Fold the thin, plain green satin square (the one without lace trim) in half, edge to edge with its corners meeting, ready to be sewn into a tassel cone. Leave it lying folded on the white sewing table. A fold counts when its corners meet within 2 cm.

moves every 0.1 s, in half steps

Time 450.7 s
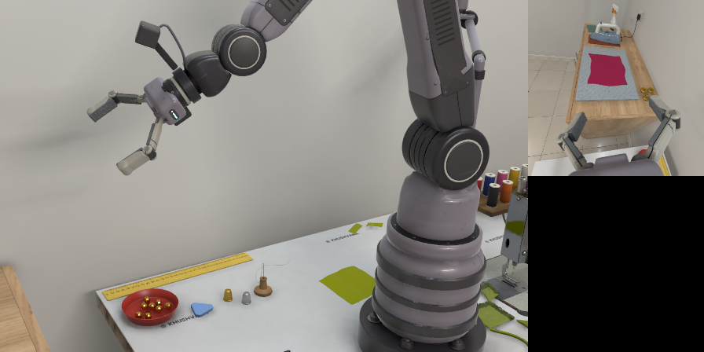C521 R454558430420554474448460576092

R500500500500500500460
R500494502506496501460
R499486504515490504460
R499484506525478507460
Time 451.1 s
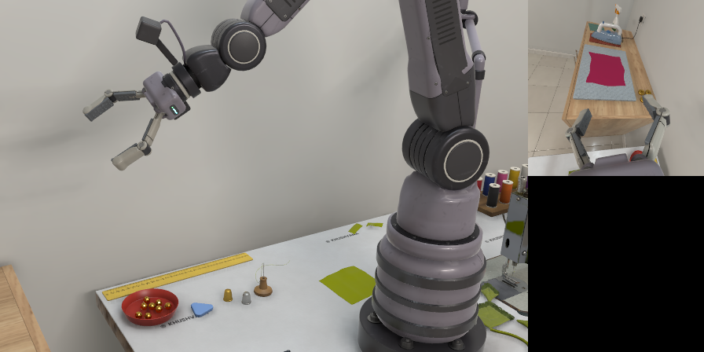C521 R454557431420554474446456572080

R503488508539468509460
R506492515554460509460
R509496523564456508465
R514498530571456507500
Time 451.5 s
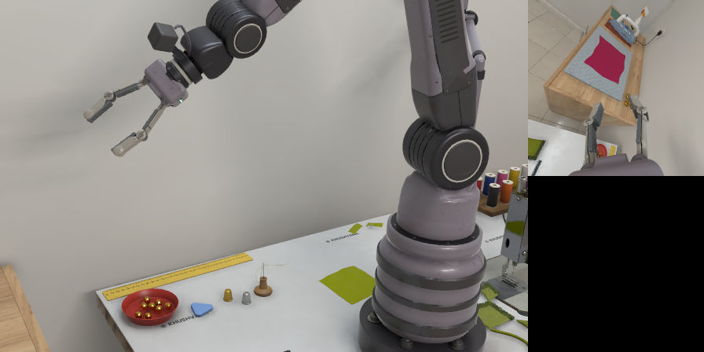C521 R455555435425561474434429525039

R516500534575460504500
R517502538575464502500
R517502540575468502500
R518502542573472501500
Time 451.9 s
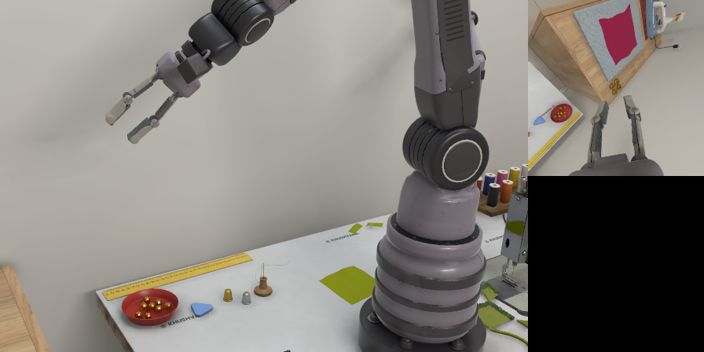C521 R459555444428569492438430465027

R518504542571476501500
R519508542572478497500
R521510542572480495500
R525518541571480489500
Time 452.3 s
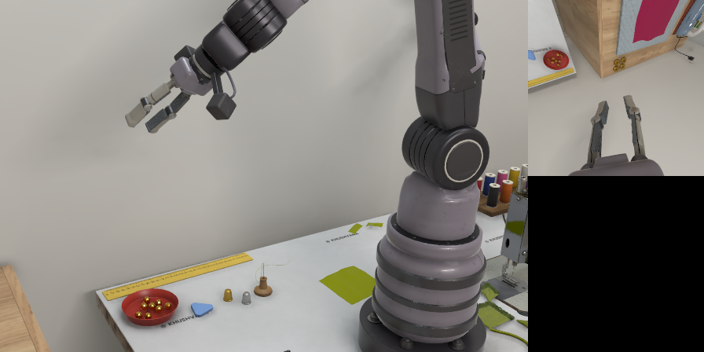C521 R464557453429568518446463425027

R527528541569482485500
R532540542568484479500
R534550544565484471500
R538560546562484464500
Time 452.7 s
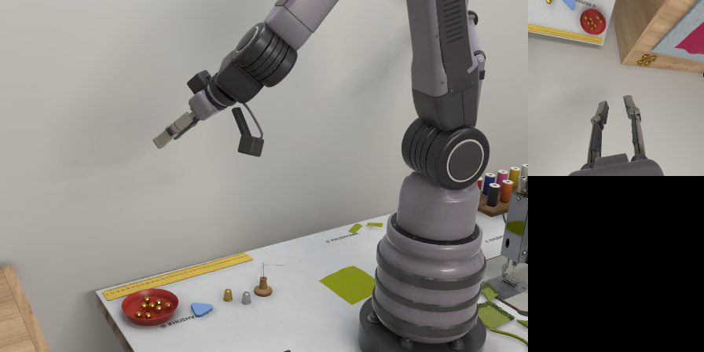C521 R471567463437564543456515412027

R543570551559486458500
R545574555554488453500
R548576558550490447500
R550576560543492444500
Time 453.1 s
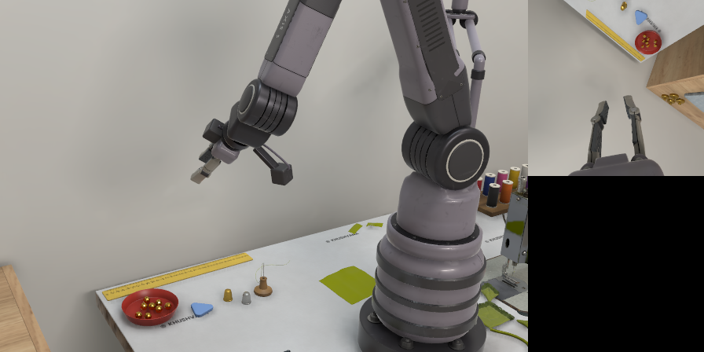C521 R481583475455563564479562425027

R555578564539492441500
R559578565530494438500
R561578567526496436500
R565576566520496435500
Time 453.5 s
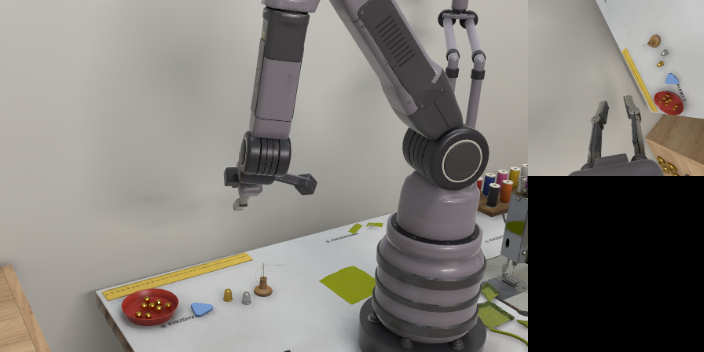C521 R494600490482561577517579441027

R569574566514498434500
R571574564506502435500
R572574561500504436500
R576576559494504436500
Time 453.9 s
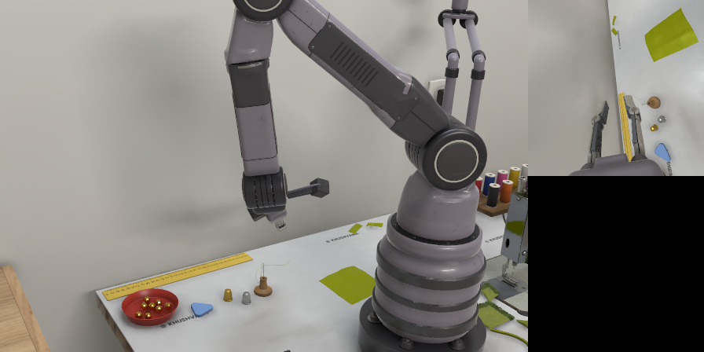C521 R510617504514559579554563444027

R578576557488506441500
R577578553483510444500
R577580547477512448500
R570576541474510457500
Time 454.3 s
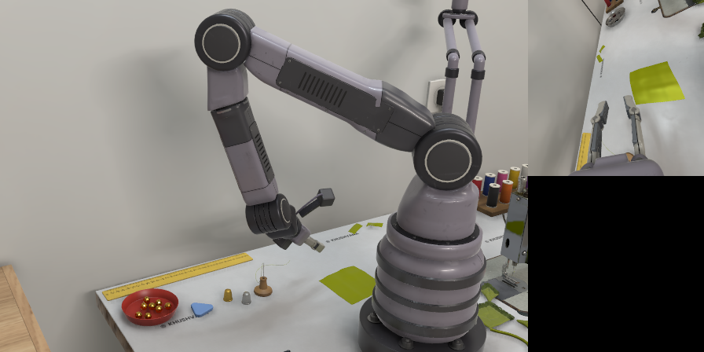C521 R527635516544558569569528433027

R561570537475510465500
R550558528479508475500
R539548521482506482500
R528536517487506490500
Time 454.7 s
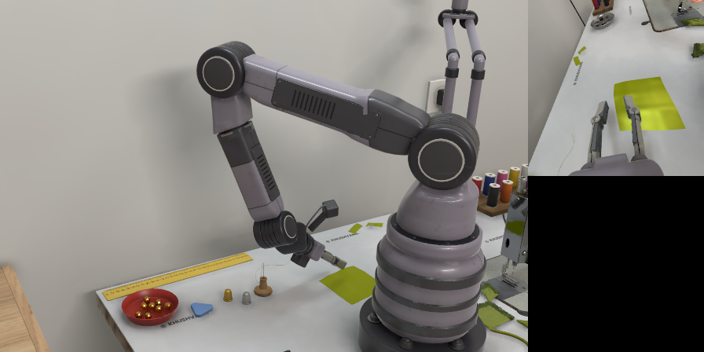C521 R537647522558558556567504426027

R518524512491504493500
R509514507496502497500
hold
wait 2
R500500500
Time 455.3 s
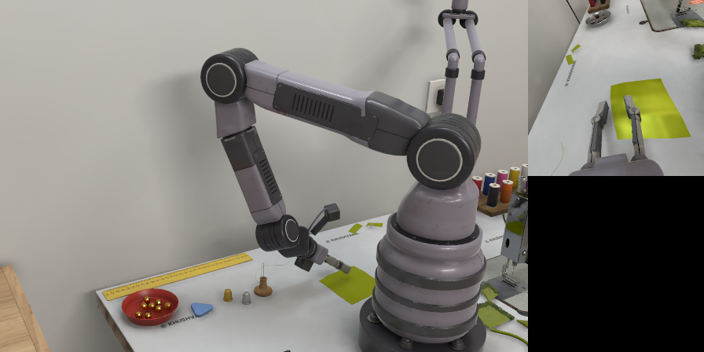C521 R539650523560559554566500425027

R502502502
R502504504
R502506504
R502506502
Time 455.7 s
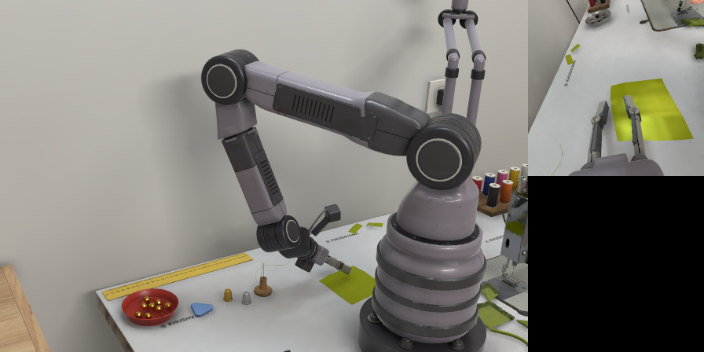C521 R540651524560559554566500425027

R500506500
R500508500
R500510500
R500510500
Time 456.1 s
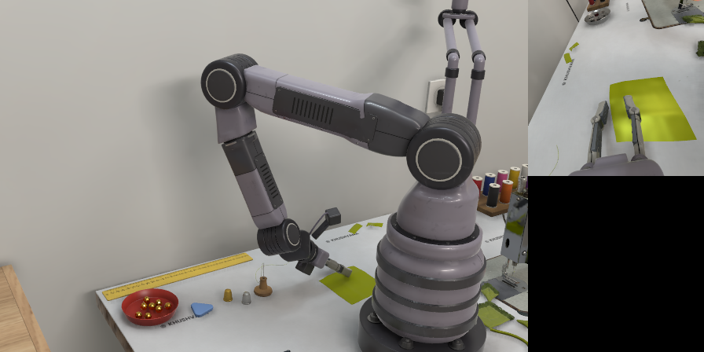C521 R540652524560559554566500425027

R500508500
R500508500
R500500500
hold
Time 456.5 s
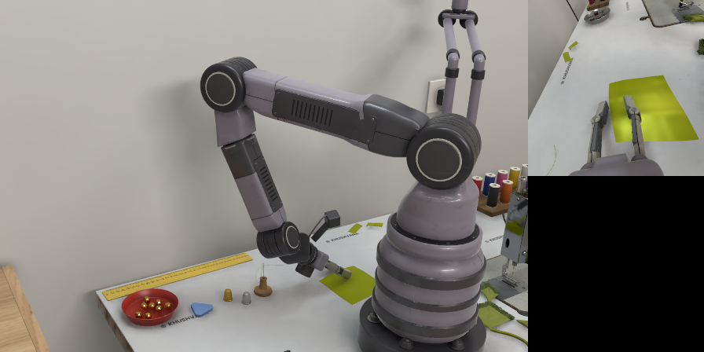C521 R540653524561559554566500425027

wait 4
R500502500
R500504500500500500491
hold
R502502498500500500483
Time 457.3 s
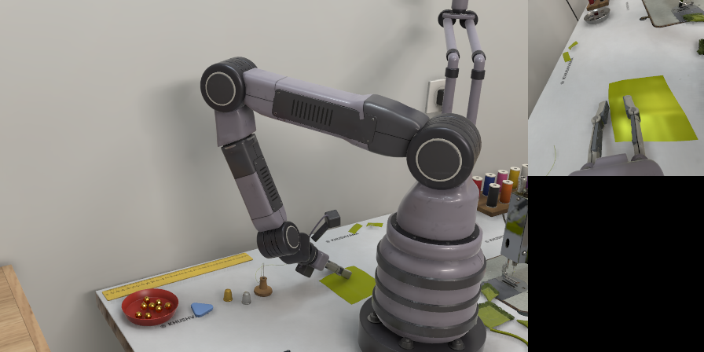C521 R540653524561558554566500425023

hold
R502504498500500500492
R502504498500500500495
hold
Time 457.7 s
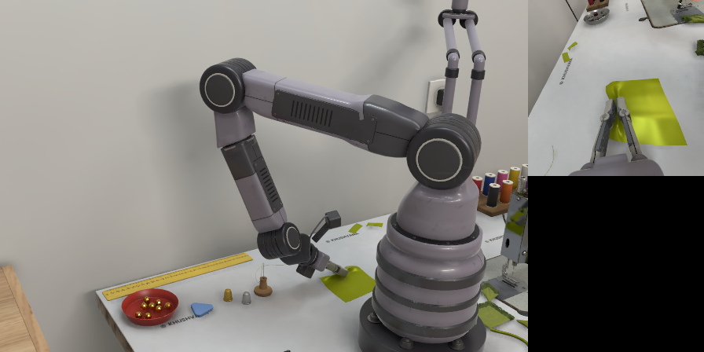C521 R540653523561558554566500425002

hold
R500500500500502502500
R497490510503514506500
R493480525509526509500
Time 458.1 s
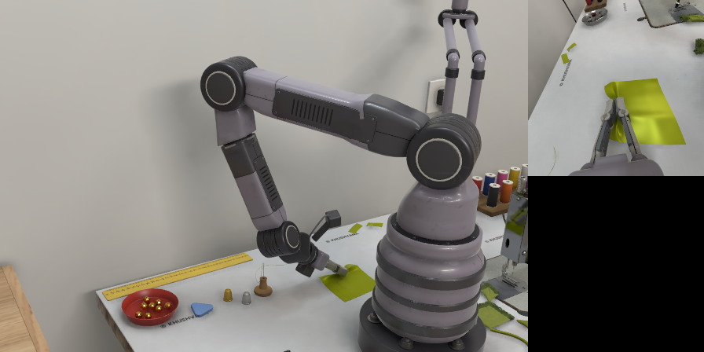C521 R540653523562558553565501424002

R488474544513532508500
R483476559513534506500
R481482559513534506500
R484488548513532506500
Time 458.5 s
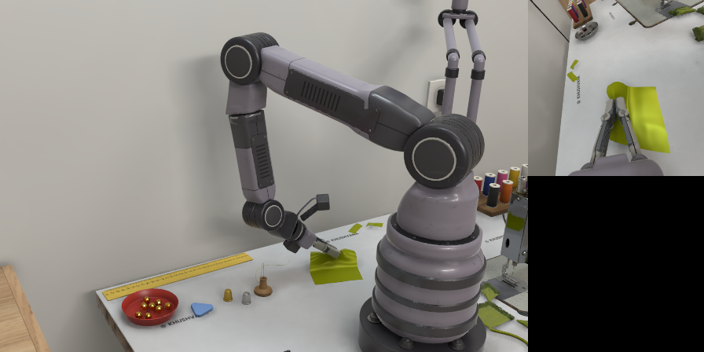C521 R537648535571558540541513410002

R491494527509520505500
R497500508
hold
hold
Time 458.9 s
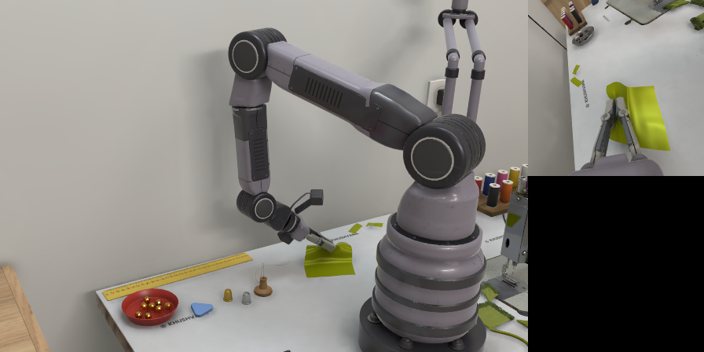C521 R535647539573558536532517407002

R500496498508500503500
R499492496519500506500
R499488494527500509500
R499488492532500510500
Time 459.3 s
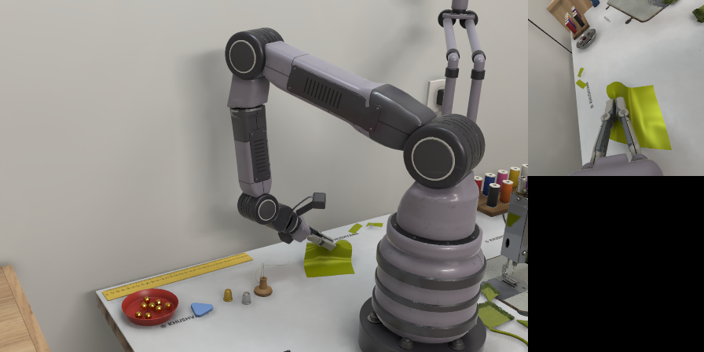C521 R535646538571557542532527409002

R499490492534500512500
R501490492534502512500
R501492490534502510500
R501496490534500510500
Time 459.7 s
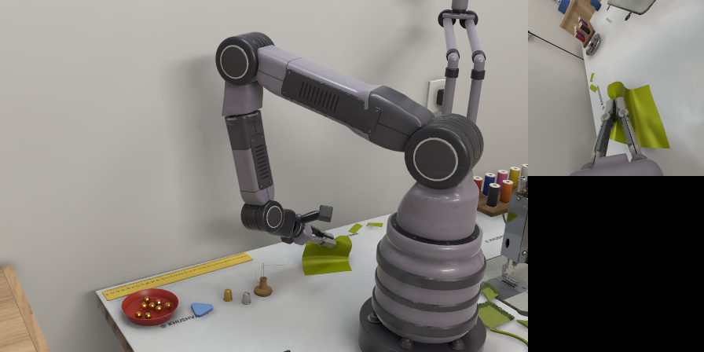C521 R535643537567551555527552419002

R501498490534500512500
R500498488534502512500
R500500488534502512500
R500504488536502510500
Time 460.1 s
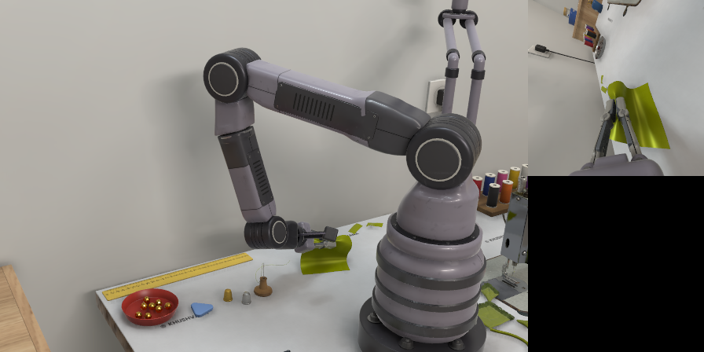C521 R535643534563541566522573435002

R500506486534502510500
R500508484534502510500
R499518478530502510500
R498526470525502509500
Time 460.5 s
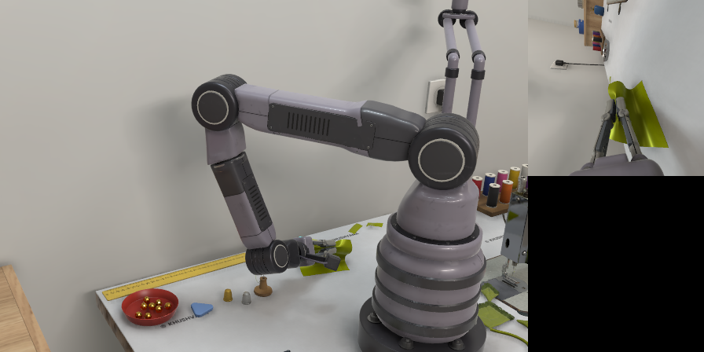C521 R536645530561526575513590458002

R498528472510500503500
R499524478496500499500
R498514488492500497500
R499506496496500499500
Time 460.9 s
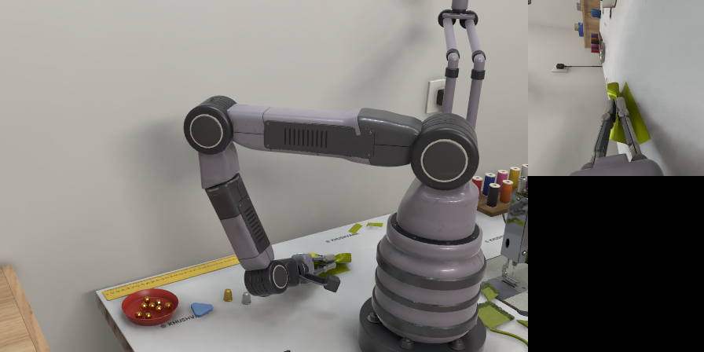C521 R535650525561525575513591460002

hold
R500500500
hold
hold
R498500496500494500500
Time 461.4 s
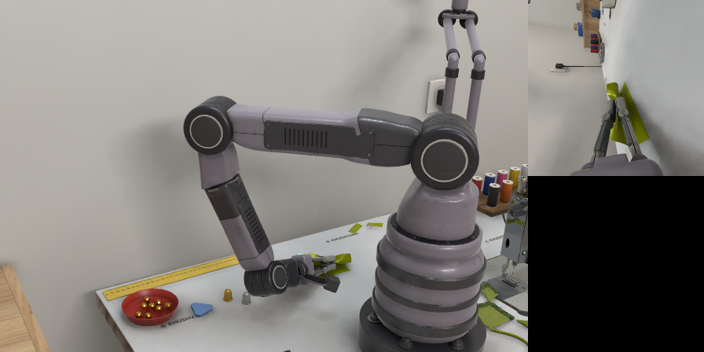C521 R535650525561525575513591460002

R495500493500488500500
R497500492502486500500
R497500494502488502510
hold
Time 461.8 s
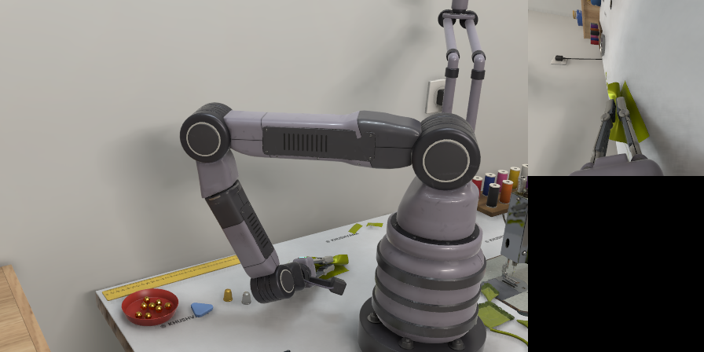C521 R534650523554524581516591462003

R500500500500498500500
hold
R500500500500500500516
R498494500
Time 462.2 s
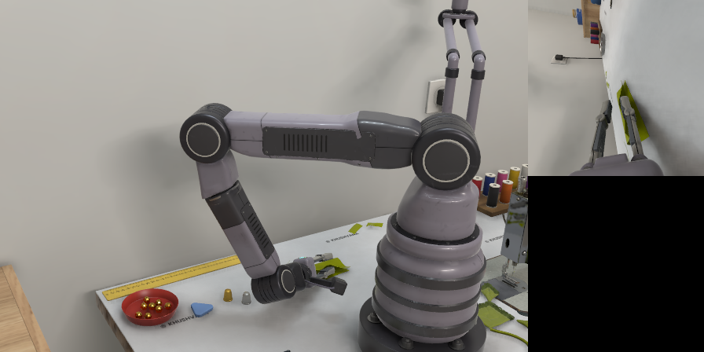C521 R534650523553524581516591462019

R496486502500500500527
R494484497498500498500
R490484487494500497519
R487484477489500495500
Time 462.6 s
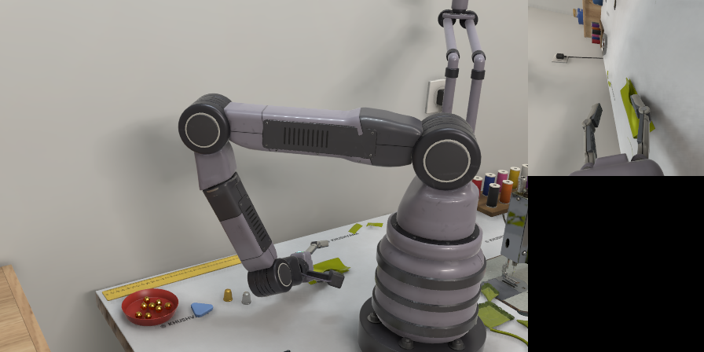C521 R533647522554526580518589459050

R484484472485500494512
R484480470479500491500
R486474472472500489517
R489470479472500487500
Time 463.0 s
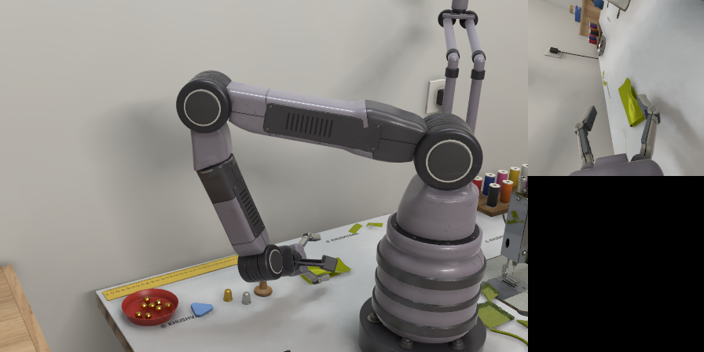C521 R530643516555534576523581446065

R492468485472500487500
R495468489472500489500
R495466493472500489500
R496464497472500487500
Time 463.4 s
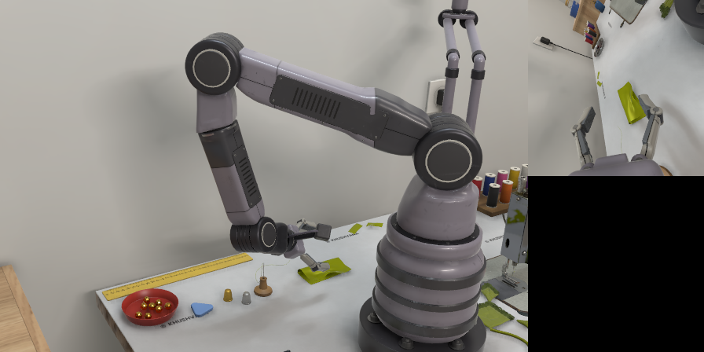C521 R528635513558545568530566431070

R498466498472500487500
R500474500477500491500
R498480502483500494500
R498490500
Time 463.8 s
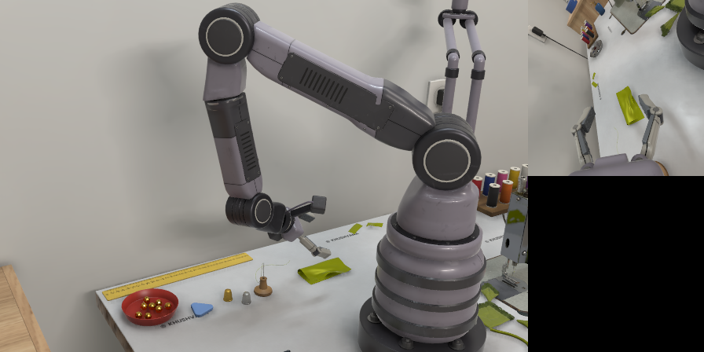C521 R528629513562552559534550421070

R500498500498500498500
R500500500
hold
hold
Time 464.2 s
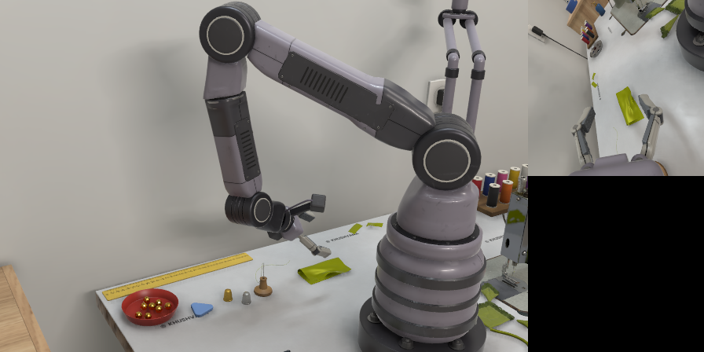C521 R528629513562552559535549420070

hold
hold
hold
hold
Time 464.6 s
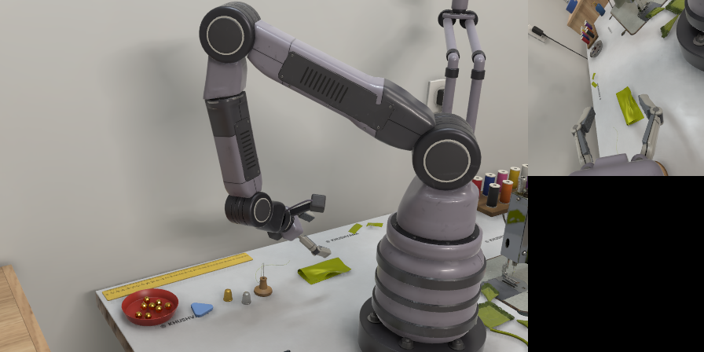C521 R528629513562552559535549420070

hold
hold
hold
hold
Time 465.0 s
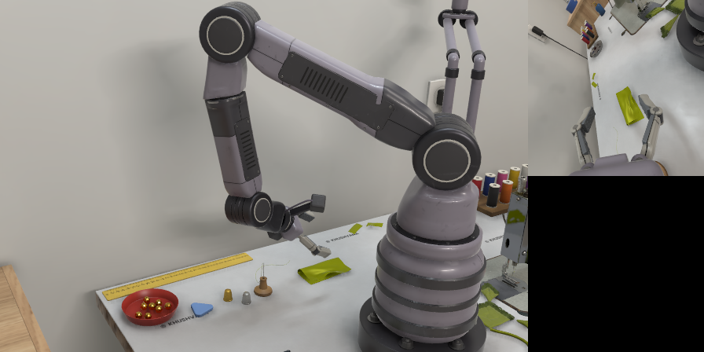C521 R528629513562552559535549420070

done
